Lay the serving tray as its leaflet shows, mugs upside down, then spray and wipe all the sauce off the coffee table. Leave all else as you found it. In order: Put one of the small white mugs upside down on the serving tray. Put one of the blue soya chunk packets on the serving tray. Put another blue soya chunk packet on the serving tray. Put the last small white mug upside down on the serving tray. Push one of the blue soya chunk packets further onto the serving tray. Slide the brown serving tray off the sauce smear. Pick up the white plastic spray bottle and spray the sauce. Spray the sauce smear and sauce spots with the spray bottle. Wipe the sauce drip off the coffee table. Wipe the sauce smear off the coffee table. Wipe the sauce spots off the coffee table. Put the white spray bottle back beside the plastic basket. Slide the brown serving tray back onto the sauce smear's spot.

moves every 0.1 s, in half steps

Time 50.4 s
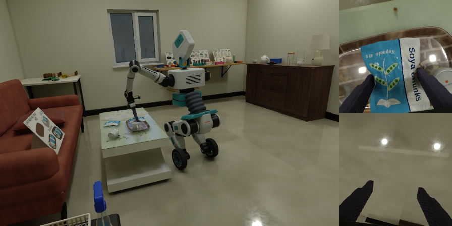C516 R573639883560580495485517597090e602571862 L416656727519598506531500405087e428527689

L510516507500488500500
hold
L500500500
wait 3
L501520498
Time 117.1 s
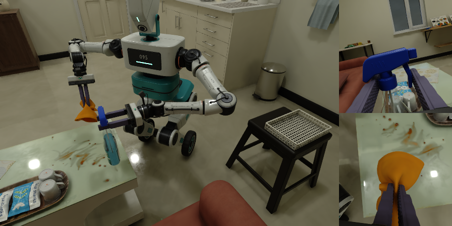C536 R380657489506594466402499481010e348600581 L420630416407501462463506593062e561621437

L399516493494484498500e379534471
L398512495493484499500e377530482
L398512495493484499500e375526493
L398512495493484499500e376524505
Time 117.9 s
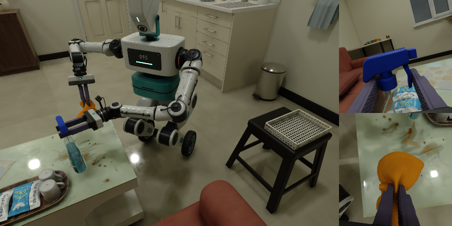C536 R380657489506594466402499481010e348601581 L376640413419501441442514580061e507632439

L438504498496490499500e425502533
L464498498e456500520
L486496501e482500508
hold
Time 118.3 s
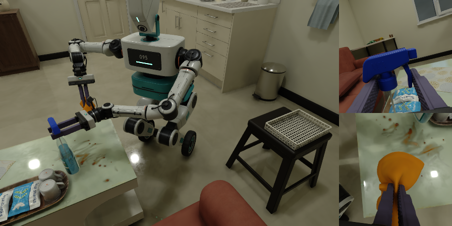C536 R380657489506594466402499481010e348600581 L370641413422500438439515578061e497633444

hold
L500494500
L500494500497500500500
hold
hold
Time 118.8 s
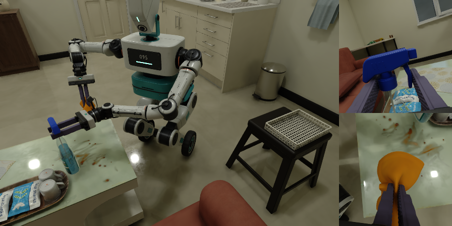C536 R380657489506594466402500481010e348600581 L370640413421500438439515578061e497633444

L500496500499500499490
L500496500499500499490
L500494500497500500490
hold
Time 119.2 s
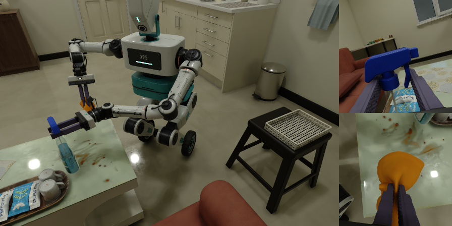C536 R380657489506594466402500481010e348600581 L370640413421500438439516578055e497633444

L500496500499500499490
L500496500499500499500
L506498500500498500507
L531498495500494500500
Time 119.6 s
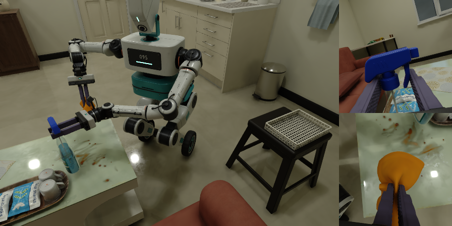C536 R380657489506594466402500481010e348600581 L371641413422501438438515577053e497633444

L559498491499488501500e536510486
L584496486497482500500e549512484
L596496489497480500500e557514487
L604494485499478501500e560514489
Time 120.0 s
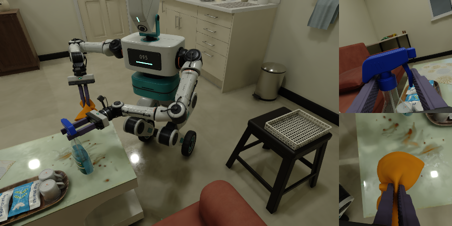C536 R380657489506594466402500481010e348600581 L390640410431500428429516568062e507636441

L604496485499478501500e558514492
L605496484497478500500e558514495
L602494484497478500500e556512497
L589494488497480500500e547508499
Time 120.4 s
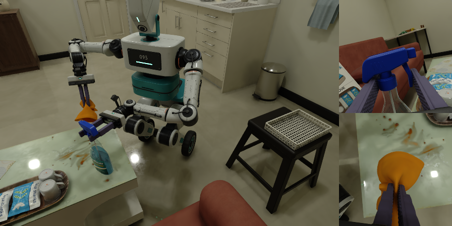C536 R380657489506594466402500481010e348600581 L412640406443500418419515556063e520639439

L566494492497486500500e534506501
L537496495497492500500e518502500
L513496498
hold
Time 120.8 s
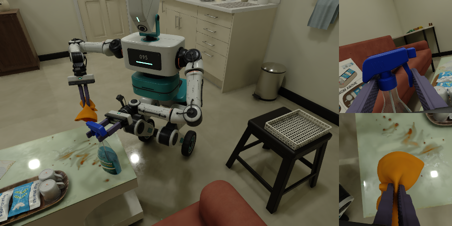C536 R380657489506594466402499481010e348600581 L418640405447499415416516552062e526639439

L499496501500500500490
L499496501499500499490
L499496501499500499490
hold
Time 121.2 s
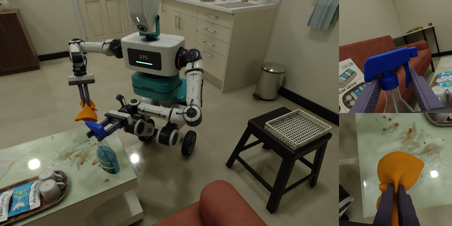C536 R380657489506594466402499481010e348600581 L418640405447499415416515552056e525639439

L503496500499498499490
hold
hold
hold
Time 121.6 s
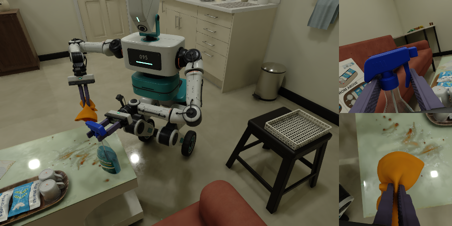C536 R380657489506594466402499481010e348600581 L418640405448500415416516551053e525639439

hold
hold
L503496500500500500507
L524496503500496500500
L551496505499492499500
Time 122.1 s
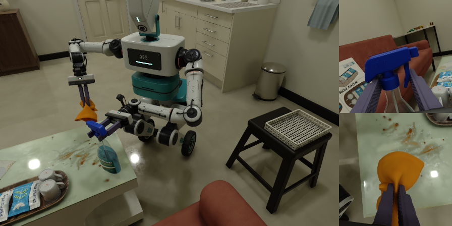C536 R380657489506594466402500481010e348600581 L420640406449500414415515551055e526640439

L575498505499488499500e547504501
L588496509499488501500e554500502
L594496508497486500500e557500505
L591498509499486499500e554500508
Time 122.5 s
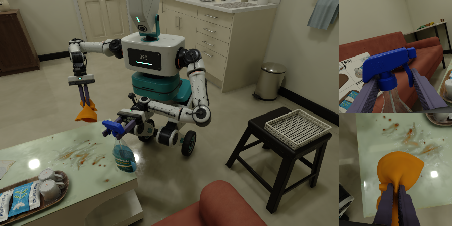C536 R380657489506594466402500481010e348600581 L439640407456500410411515543062e538640440

L577496507499486499500e544500507
L557496505497490500500e532500507
L531496501497494500500
hold
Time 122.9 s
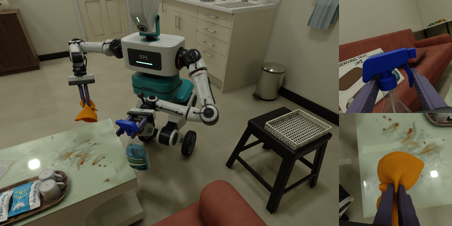C536 R380657489506594466402499481010e348601581 L451640408463499407408516537062e545640441

L501496501
L501496501500500500490
L500496500500500500490
L500496500499500499490
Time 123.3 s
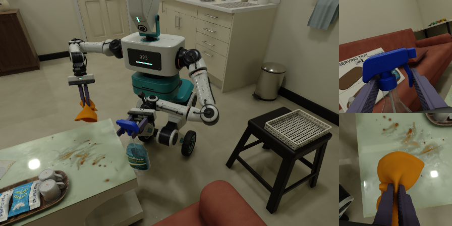C536 R380657489506594466402499481010e348601581 L451640408463500407408515536062e546641441

hold
L500496500499500499490
hold
L500496500
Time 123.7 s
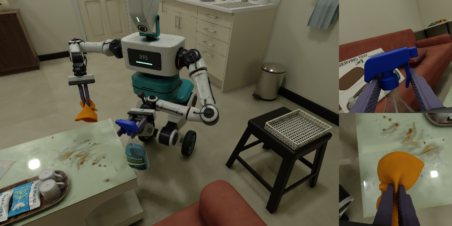C536 R380657489506594466402499481010e348601581 L451640408463499407408515537056e546641441

hold
hold
hold
L503496497500500500507
L514496481
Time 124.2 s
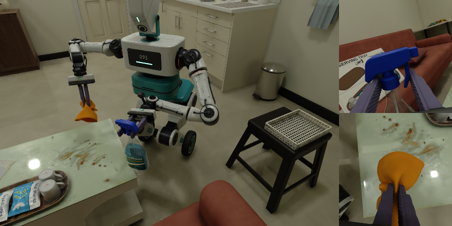C536 R380657489506594466402499481010e348601581 L451640408463500407408515537053e546640441

L529496459499500499500
L540496439
L550496429e561456498
L551494427e561452501
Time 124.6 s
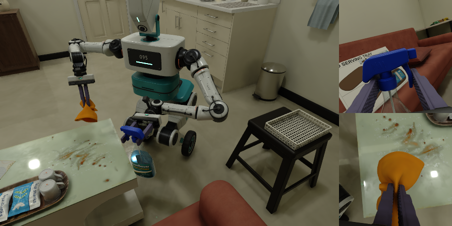C536 R380657489506594466402499481010e348601581 L459640396463499407408515537062e557634441

L551496427e556458507
L543496439e544466507
L531496456
L516494476
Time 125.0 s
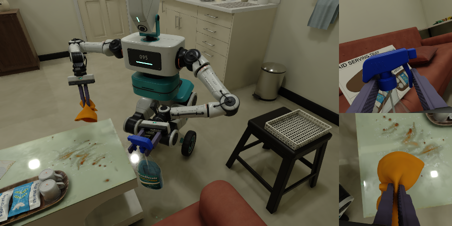C536 R380657489506594466402499481010e348600581 L468640382463499407408515537062e567627442

hold
hold
L501496501499498499490
L501496501499498499490
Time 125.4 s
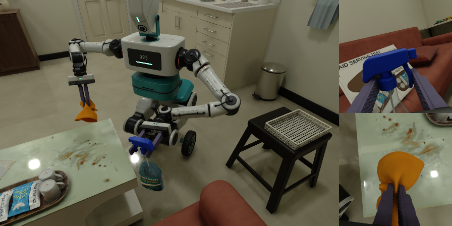C536 R380657489506594466402499481010e348601581 L469640381463499407408515536062e568626442

L500496500499500499490
L499496501499502499490
L500496500499500499500
hold
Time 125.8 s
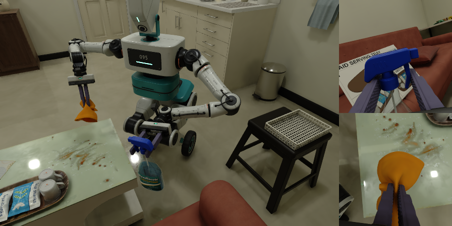C536 R380657489506594466402499481010e348601581 L469640381463499407408515536056e568626442

hold
hold
L500496500499500499506
L500494500
L500492500
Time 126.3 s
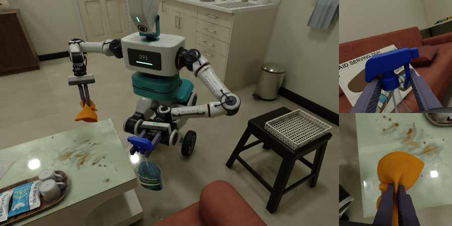C536 R380657489506594466402499481010e348601581 L469640381463499407408516536053e567626442

hold
hold
hold
L500496503500500500497
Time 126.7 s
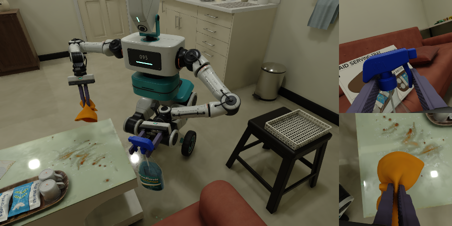C536 R380657489506594466402499481010e348601581 L469640381463499407408515536061e568626442

hold
L500496500499500499500
hold
hold
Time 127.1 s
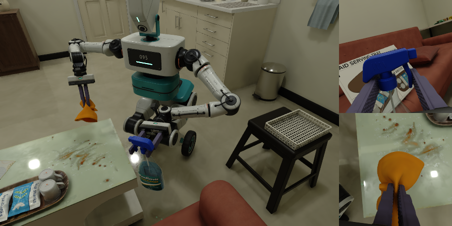C536 R380657489506594466402499481010e348601581 L469640381463499407408515536061e568626442

hold
hold
hold
Le502506504
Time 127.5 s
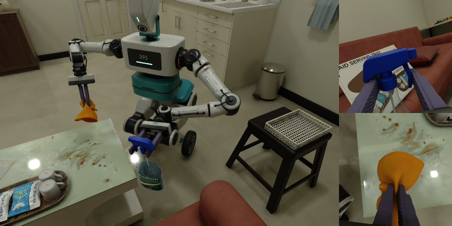C536 R380657489506594466402499481010e348601581 L469640381463500407408515536061e568626442

Le504524514
Le506538524
Le505542528
Le502544531
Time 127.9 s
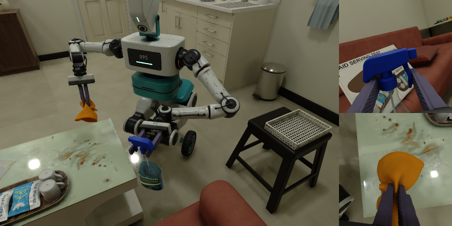C536 R380657489506594466402499481010e348600581 L469640381463500407408515536061e568633447

Le499544531
Le498546533
Le495546536
Le491546537
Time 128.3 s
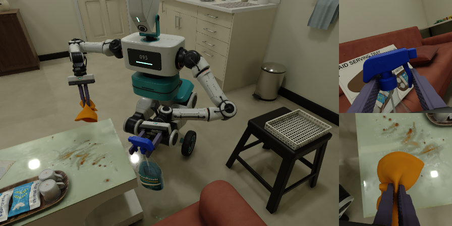C536 R380657489506594466402499481010e348601581 L469640381463500407408515537061e568643454

Le488548540
Le483548544
Le480548547
R504502490499498501500 L502492507500504500500e495528536
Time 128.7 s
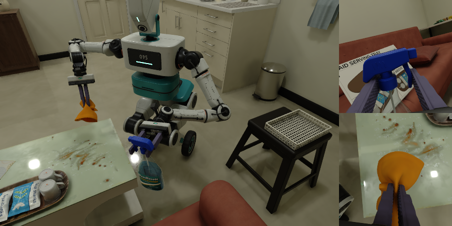C536 R380657488506594466402499481010e348600581 L469640382463500407408515537061e565654464

R508510467499494504500 L504490520500512500500e529490512
R514516443498488509500 L508484534501522501500
R519520421497482513500 L510482546503530503500
R523522408495478514500 L512474556503534503500
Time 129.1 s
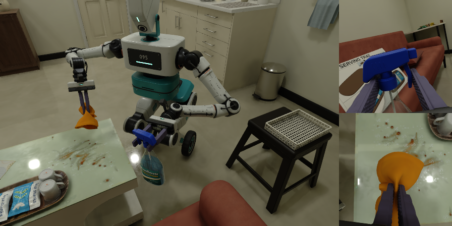C536 R384661474504594466405493470010e346610566 L471637390446501416416512553061e576647466

R524524404492478515500 L513474557503534503500
R524526404492478515500 L513474557502534504500
R524524404494476516500 L513476557502536504500
R523524408494476516500 L512478556503534503500e555412525
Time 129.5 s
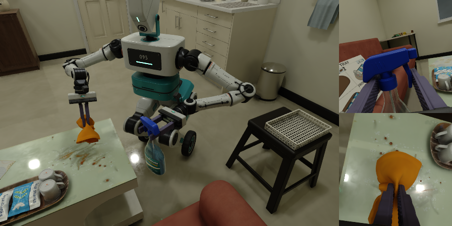C536 R389666453500593463413482455009e349621543 L474632402426501433433508574061e593628471

R520520417494478513500 L510480552501532501500e540434530
R519520424494480510500 L509480548501530501500e528472544
R520520417494480513500 L513480549503530503500e517516566
R523522408492478515500 L517478553503532503500
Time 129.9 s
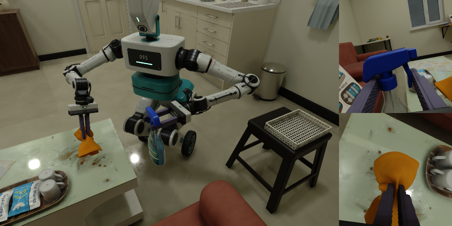C536 R393671435498592460422473443009e355624527 L476629414411502454454504589061e600621481

R524522404492476515500 L520478555503532503500
R524524404492474515500 L520476555503532505500
R524524404494474516500 L517476547502528507500
R523522405494476513500 L512478535500520506500
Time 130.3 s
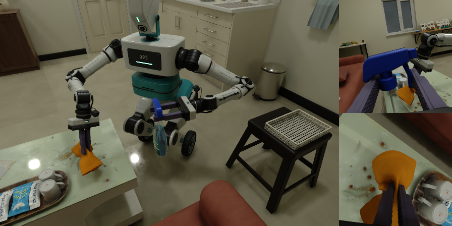C536 R398676417496590457435464432009e365625511 L480626425404502473473500596061e599631494

R519520421495480512500 L505484518500512503500
R512514441495486509500
R506508466495490506500 L501494499
hold
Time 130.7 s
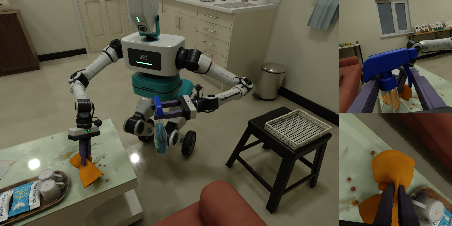C536 R401680403495588454446458427009e373624503 L480624427402501478478500598061e599632495

hold
hold
L500496500499500501500
hold
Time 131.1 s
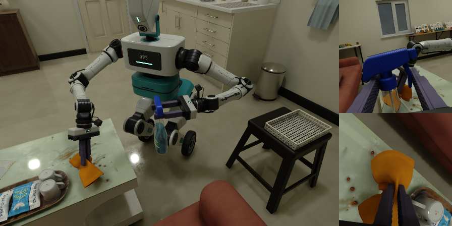C536 R401680403495588453446458427009e373624503 L480624427402500478478500598061e599633495

hold
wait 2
R507522498500498500500
R513544498
R518560497
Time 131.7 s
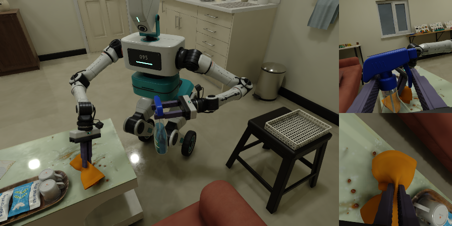C536 R402685403495589454446459426009e374626503 L480624427402500478478500598061e599633495

R520562496499498501500
R515556498
R510544498
R506536500
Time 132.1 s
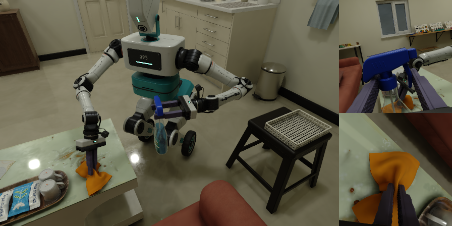C536 R405697402495588453447458426009e378631502 L480624427402500478478500598061e599633495

R500530500
R500518500
hold
hold
hold
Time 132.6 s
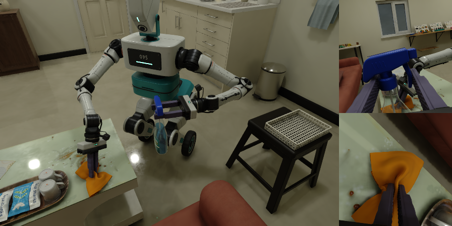C536 R405699402495588452447457427009e379633502 L480624427402500478478500598061e599633495

hold
R530510500503498497500
R560510492501498493500
R582510489501500493500
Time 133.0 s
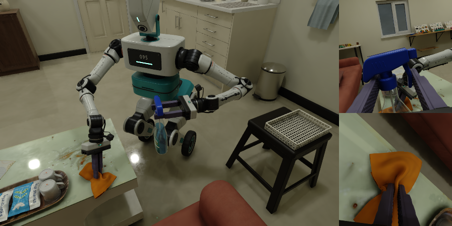C536 R413699400498588452446459427009e382633500 L480624427402500478478500598061e599633495

R589510488499500492500
R589510488499498492500
R579510495501498493500
R551510524504498496500
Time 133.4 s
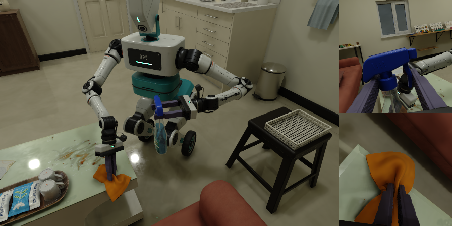C536 R431699398502587451444460427009e391634495 L480624427402500478478500598061e599633495

R522510554508498497500
R499512571511498499500
R491512577514498502500
R474512587516498503500
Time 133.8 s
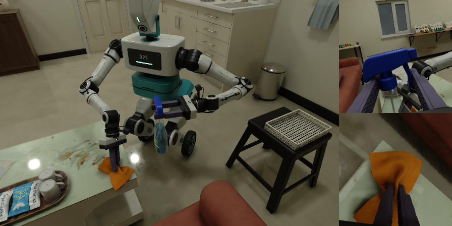C536 R431699412503590456446464424009e385636500 L480624427402500478478500598061e599633495

R457514593514498505500
R447514600513498506500
R444512603513498506500
R444512600512500505500
